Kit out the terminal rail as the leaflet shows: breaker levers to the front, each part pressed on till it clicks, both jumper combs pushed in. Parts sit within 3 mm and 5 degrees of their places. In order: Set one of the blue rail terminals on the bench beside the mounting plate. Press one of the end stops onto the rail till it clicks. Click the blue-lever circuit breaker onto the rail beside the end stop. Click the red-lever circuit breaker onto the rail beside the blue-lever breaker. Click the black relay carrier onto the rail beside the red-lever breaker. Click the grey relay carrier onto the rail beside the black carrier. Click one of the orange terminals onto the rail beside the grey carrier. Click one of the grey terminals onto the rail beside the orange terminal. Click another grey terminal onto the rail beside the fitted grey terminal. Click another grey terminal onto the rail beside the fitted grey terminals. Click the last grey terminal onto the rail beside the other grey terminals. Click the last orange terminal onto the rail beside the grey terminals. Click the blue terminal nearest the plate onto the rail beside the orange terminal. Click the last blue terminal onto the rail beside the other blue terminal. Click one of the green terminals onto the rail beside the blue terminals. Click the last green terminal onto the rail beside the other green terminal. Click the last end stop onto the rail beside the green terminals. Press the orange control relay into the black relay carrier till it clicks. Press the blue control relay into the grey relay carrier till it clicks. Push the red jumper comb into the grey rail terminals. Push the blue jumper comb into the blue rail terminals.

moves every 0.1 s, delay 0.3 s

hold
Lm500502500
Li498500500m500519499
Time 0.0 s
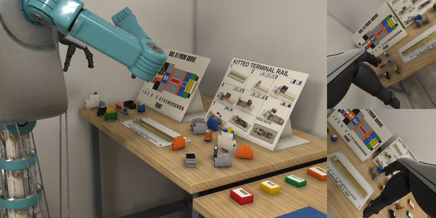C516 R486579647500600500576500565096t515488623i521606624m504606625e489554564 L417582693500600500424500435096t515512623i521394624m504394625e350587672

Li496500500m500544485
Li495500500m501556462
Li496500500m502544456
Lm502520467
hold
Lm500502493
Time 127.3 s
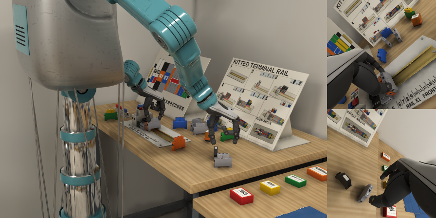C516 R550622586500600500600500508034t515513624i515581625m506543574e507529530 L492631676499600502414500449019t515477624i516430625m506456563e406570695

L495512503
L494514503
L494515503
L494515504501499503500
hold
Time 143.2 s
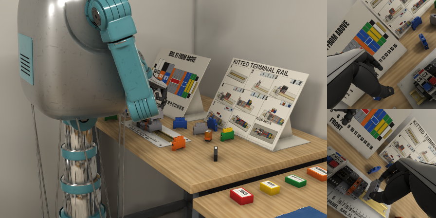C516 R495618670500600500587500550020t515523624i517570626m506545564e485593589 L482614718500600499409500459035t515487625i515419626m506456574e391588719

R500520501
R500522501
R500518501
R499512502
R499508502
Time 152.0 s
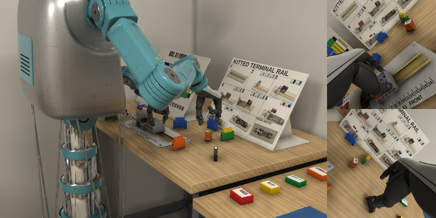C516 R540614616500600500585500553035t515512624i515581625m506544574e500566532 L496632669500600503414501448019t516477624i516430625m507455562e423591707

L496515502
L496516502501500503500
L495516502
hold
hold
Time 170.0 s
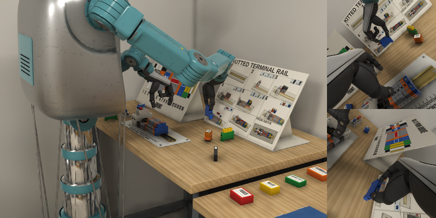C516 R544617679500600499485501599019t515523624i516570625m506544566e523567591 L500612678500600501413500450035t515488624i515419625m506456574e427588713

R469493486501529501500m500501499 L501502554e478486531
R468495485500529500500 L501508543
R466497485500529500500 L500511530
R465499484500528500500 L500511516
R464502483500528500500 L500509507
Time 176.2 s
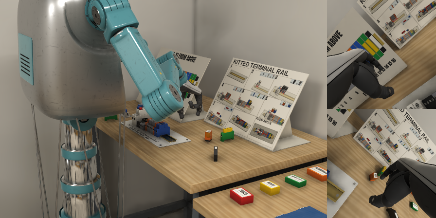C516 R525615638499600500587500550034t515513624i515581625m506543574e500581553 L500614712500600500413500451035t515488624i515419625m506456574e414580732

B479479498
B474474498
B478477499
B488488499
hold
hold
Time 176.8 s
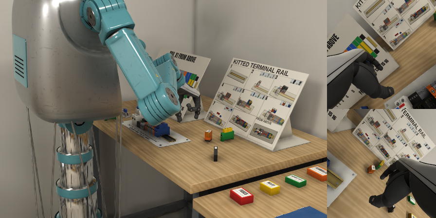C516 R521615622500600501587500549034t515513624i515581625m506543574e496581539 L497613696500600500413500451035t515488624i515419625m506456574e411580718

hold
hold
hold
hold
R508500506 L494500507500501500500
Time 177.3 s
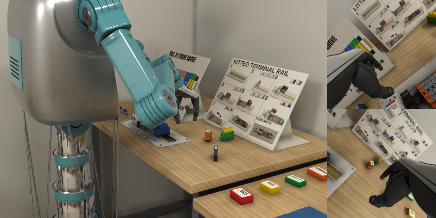C516 R521615622499600500587500549034t515513624i515581625m506543574e496581538 L497614696500600500413500452035t515488624i515419625m506456574e411580717

R518500512 L489499513500502500500
R530500522 L486500518500502500500
R540501530 L486500519500502500500
R547501534 L489500514
R550502535500499499500 L493500508500501500500
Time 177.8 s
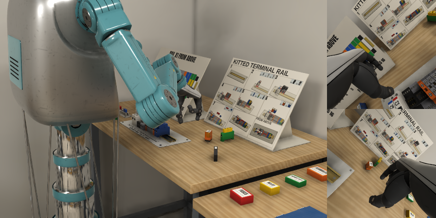C516 R529615627499600500587501549034t515513624i515581625m506543574e499581544 L493614701500600500412500453035t515488624i515419625m506456574e406578721

R550504535 L497500504
R547507534e518488539
R537509527
R526511518
R514511509
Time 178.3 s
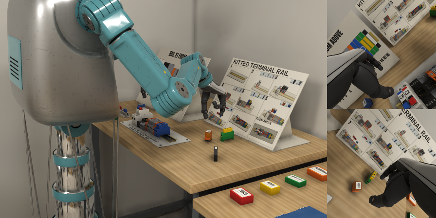C516 R552617644499600500587501550034t515513624i515581625m506543574e509578565 L489614705500600500411500455035t515488624i515419625m506456574e401575724

R506509504
R502505502
hold
hold
hold
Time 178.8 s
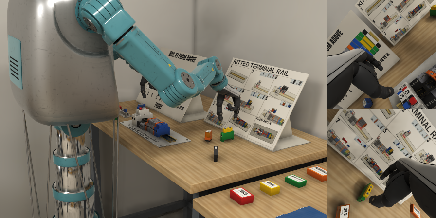C516 R562622652500600500587500550034t515513624i515581625m506543574e511576573 L489614705500600500411500455035t515488624i515419625m506456574e401575724

R500506499t500501500i500499500
R500512499t501507500i501493500m500500499
R499517499t500503500i500498500m500501500
R499518499t500505500i500495500
R500517500t500499500i499500500m500500501
R501514500t500501500i500498500
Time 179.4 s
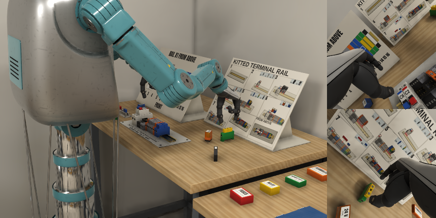C516 R562625651500600500587500550030t515516624i515578625m506543574e510577573 L489614705500600500411500455035t515488624i515419625m506456574e401575724

R500509500t500504500i500496500
R500504500
Rt500504500i500496500
Rt500504500i500496500
Ri500496500
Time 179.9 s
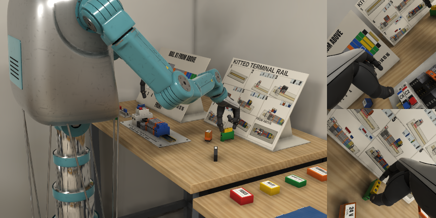C516 R562633651500600500587500550025t515519624i515574625m506543575e508578574 L489614706500600500411500455035t515488624i515419625m506456574e401575724

Ri500497500
Rt500511498i501489498m500500497
Rt501519495i502482495
R500499500t502521494i503479494m500500497
R499489500t502523494i503478494m500500497
R495478500t502522494m500500497
R481468502m500500497
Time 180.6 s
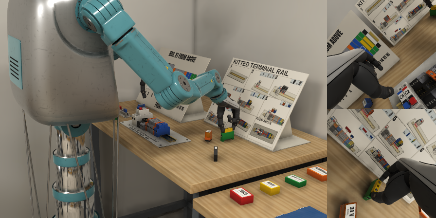C516 R562633651500600500587500550019t515523624i515570625m506543572e508578574 L489614706500600500411500455035t515488624i515419625m506456574e401575724

R466462504m500500497
R451467504e494506494
R441476505m500500497e489509498
R435485506e484512503
R434490507m500500497
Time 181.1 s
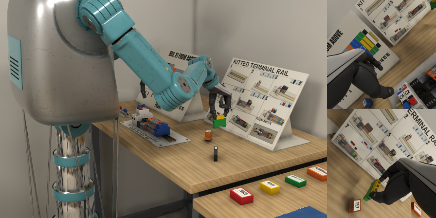C516 R545615653500600500587500550019t515523624i515570625m507543567e507579570 L489614706500600500411500455035t515488624i515419625m506456574e401575724

R434497506
R437503506
R449508505m500501499
R463510504
R478511502 L500500500
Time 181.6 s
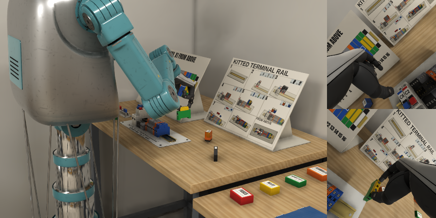C516 R511613656500600500587500550019t515523624i515570625m507543564e496587573 L489614706500600500411500455035t515488624i515419625m506456574e401575724

R490509501
R497505500
hold
hold
hold
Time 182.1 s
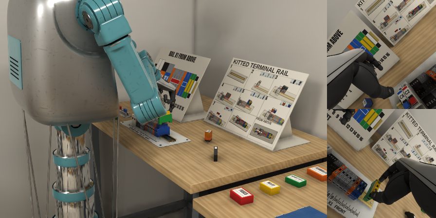C516 R503617657500600500587500550019t515523624i515570625m507544563e490590574 L489614706500600500411500455035t515488624i515419625m506456574e401575724

R501508500503501502500e501500493
R502516500506502503500
R501522499505501502500
R500523500
R499518501
R499512502
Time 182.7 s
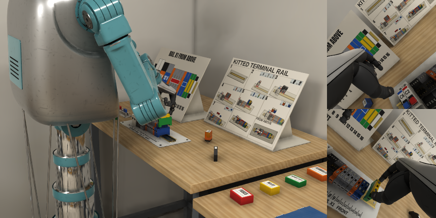C516 R503622657497600505588500548019t515523624i515570625m507544563e489590570 L489614706500600500411500455035t515488624i515419625m506456574e401575724

R499509502t501514496i501488496m500501499
R500508501i501493498
R500507500t498491505i498509505m500499511
R500500500t499491505i499507504
Rt499493504i498506503
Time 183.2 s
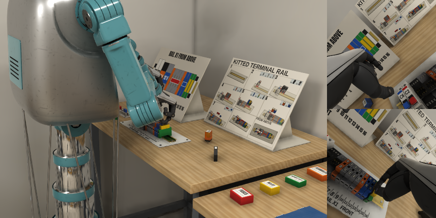C516 R503629658497600506587499549000t516542620i517552621m507545563e487591570 L489614706500600500411500455035t515488624i515419625m506456574e401575724

Rt499499502i499501502
Rt500502501
Rt500502501i500498501
Rt500497501i500502500
R500502498i500503500
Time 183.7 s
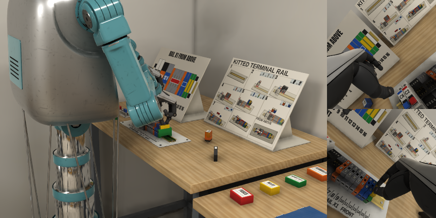C516 R503628658497600507587499549000t515538624i516557625m507543574e487591570 L489614706500600500411500455035t515488624i515419625m506456574e401575724

R500500498498500500500t500495500i499504500
R499500499495499498500t500489500i499510500
R499500499494499497500t500492500i499507500
R500500499496499498500t500488500i499512500
Rt500488500i499512500
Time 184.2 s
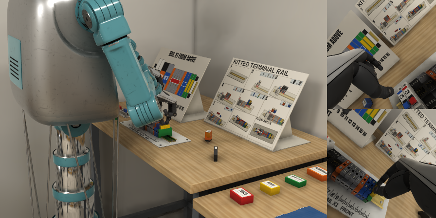C516 R503628657498600505587500549000t515536624i516558625m507544574e487591571 L489614705500600500411500455035t515488624i515419625m506456574e401575724

Rt500487500i500514500
hold
Ri500505500
hold
hold
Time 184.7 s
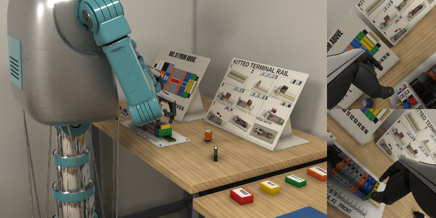C516 R503628657500600500587500550028t515517624i515577625m507544574e487591572 L489614706500600500411500455035t515488624i515419625m506456574e401575724

hold
hold
R500501500500502500500t500501500i500499500
R500502500500504500500
R500503500500504500500
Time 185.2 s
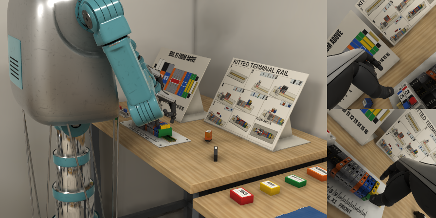C516 R503628657500600500587500550031t515515624i515578625m507544574e487591572 L489614706500600500411500455035t515488624i515419625m506456574e401575724

R500504500
R500503500500501500500
R500503500t500503500i500497500
R500503500t500505500i500495500
hold
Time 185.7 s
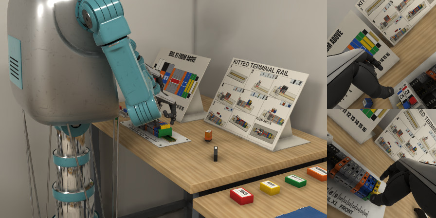C516 R503630657500600500589500545029t515516624i515578625m507544574e486591573 L489614706500600500411500455035t515488624i515419625m506456574e401575724

R500501500t500504500i500495500
Rt500504500i500495500
Rt500504500i500495500
Rt500503499
R500499500t501512497i502488497m500500498
R500490499t502520495i503481495m500500497
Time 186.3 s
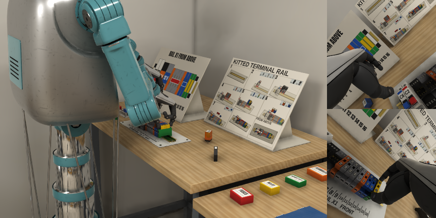C516 R503631657500600500589500545021t515522625i515572626m507544574e486591573 L489614706500600500411500455035t515488624i515419625m506456574e401575724

R500481499500499500500t502521494i503479493m500500497
R500475500500498500500t502522494i503478493m500500497
R501473500500497500500m500500497e510495504
R501479500500497500500i503479494m500500497
R500488499m500500497
R500494500
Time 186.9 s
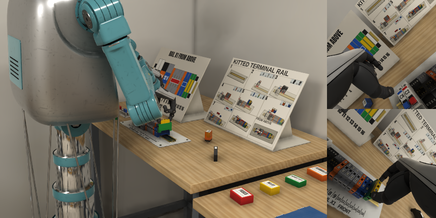C516 R503622657500600500588500547019t515523624i516570625m507544570e488590574 L489614706500600500411500455035t515488624i515419625m506456574e401575724

Rm500500497
R500500500
Rm500500497
R500500500500499500500
hold
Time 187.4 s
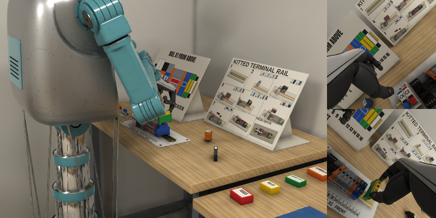C516 R503617657500600500587500549019t515523624i516570625m507544566e489590574 L489614706500600500411500455035t515488624i515419625m506456574e401575724

R500504500499500500500m500501499
R499512501498501500500
R499519501498502500500
R500523500
R500521500
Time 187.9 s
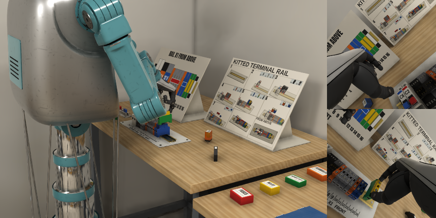C516 R503618657500600499587500549019t515523624i516570625m507544563e489590575 L489614706500600500411500455035t515488624i515419625m506456574e401575724

R499515502
R499510502
R499507501
R500508500
R499510500
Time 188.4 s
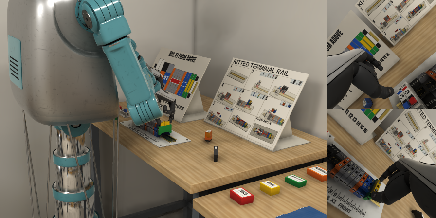C516 R502629657500600497588501548019t515523624i516570625m507545563e486591574 L489614706500600500411500455035t515488624i515419625m506456574e401575724

R499510499
R499511498
R499512498
R499513497498500501500e502500499
R498515497
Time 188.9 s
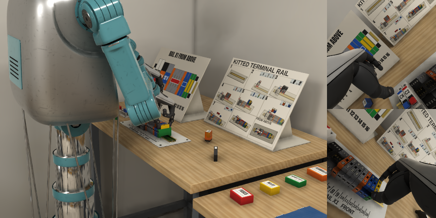C516 R502631658501600499588500548019t515523624i516570625m507545563e485591573 L489613705500600500411500455035t515488624i515419625m506456574e401575724

R498516496
R498515496
hold
hold
hold
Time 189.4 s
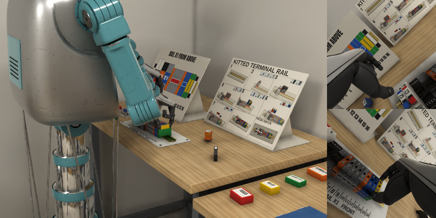C516 R502632658501600499588500548019t514523624i516570625m507545563e486591573 L489614705500600500411500455035t515488624i515419625m506456574e401575724

L501500498499501500500e499503497
L500499495498503500500e496507493
L499499492496505499500e493511488
L498499490495506499500e490515483
L495499490495507498500e487517477
L492499493495507497500e482519472
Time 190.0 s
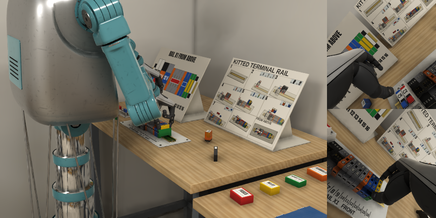C516 R502632658501600499588500548019t514523624i516570625m507545563e486591573 L489613702501600496408499460035t515488624i515419625m506456574e399578721

R498515496497500501500 L487501498495506497500e478519467
L482503504497505497500e475517463
L476505510498504497500e471514460
L469508515500502498500e469510459
L463511519502500499500e468506458
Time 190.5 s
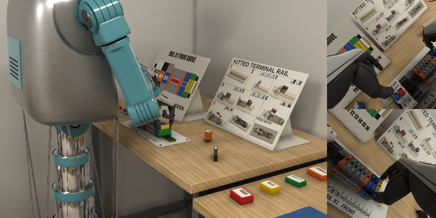C516 R502632658501600498588500548019t514523624i516570625m507545563e486591574 L482613701505599488404502470035t515488624i515419625m506456574e388588705

L457513522504499501500e469502459
L454513522505498502500e471498462
L454512520506498504500e474495466
L458510517506498504500e479493471
L465508514505499504500e484493477
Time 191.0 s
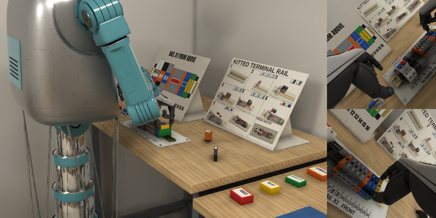C516 R502632658501600498588500548019t514523624i516570625m507545563e486591574 L459619711506600493405503470035t515488624i515419625m506456574e371590683

L473505510504499504500e489494485
L485503506e494497492
hold
L500501501500500501500
hold
